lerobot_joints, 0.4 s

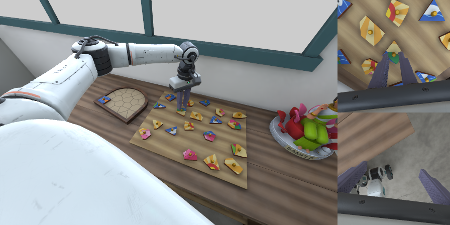R joints -3 106 14 126 -71 89 -116, 320 -366 184, 0 0 -100, -42 -91 0, 128. L joints 88 40 -93 79 -90 86 -77, 544 255 57, -1 0 -100, -90 43 1, 24. Torso joints 327. Base. Head 36 47. Camera 135 46 495, 55 40 -73, 58 -81 0
{"right_j1.pos": -2.9, "right_j2.pos": 106.0, "right_j3.pos": 14.2, "right_j4.pos": 126.2, "right_j5.pos": -70.6, "right_j6.pos": 89.3, "right_j7.pos": -116.4, "right_grip.pos": 100, "left_j1.pos": 88.0, "left_j2.pos": 40.2, "left_j3.pos": -93.3, "left_j4.pos": 78.8, "left_j5.pos": -90.5, "left_j6.pos": 85.5, "left_j7.pos": -76.9, "left_grip.pos": 19, "t1.pos": 326.6, "forward.pos": 0.0, "left.pos": 0.0, "turn_left.pos": 0.0, "pan.pos": 35.6, "tilt.pos": 47.0}

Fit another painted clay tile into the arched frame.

{"right_j1.pos": -2.9, "right_j2.pos": 106.0, "right_j3.pos": 14.2, "right_j4.pos": 126.3, "right_j5.pos": -70.6, "right_j6.pos": 89.3, "right_j7.pos": -116.4, "right_grip.pos": 100, "left_j1.pos": 86.7, "left_j2.pos": 40.3, "left_j3.pos": -93.6, "left_j4.pos": 78.8, "left_j5.pos": -91.2, "left_j6.pos": 84.1, "left_j7.pos": -76.9, "left_grip.pos": 19, "t1.pos": 326.6, "forward.pos": -0.1, "left.pos": -0.1, "turn_left.pos": 0.0, "pan.pos": 35.5, "tilt.pos": 47.0}
